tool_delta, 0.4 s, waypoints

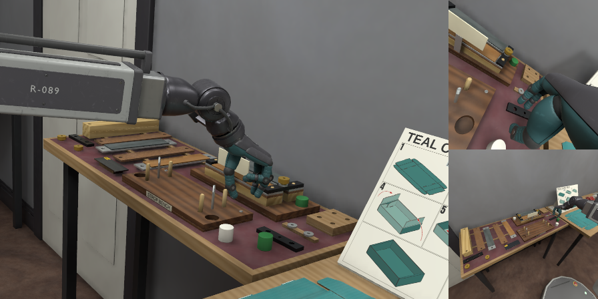R 82 428 1173, 0 100 1, 88 0 47, 36, tips 16 22 122, 23 73 123, 6 73 123, -8 31 78, -18 32 70. Base. Camera 527, 2 28 96, 100 -9 0

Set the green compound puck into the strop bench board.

R424503511500499482499t500500500i500500500m500500500r500500500l501500500 B500500500
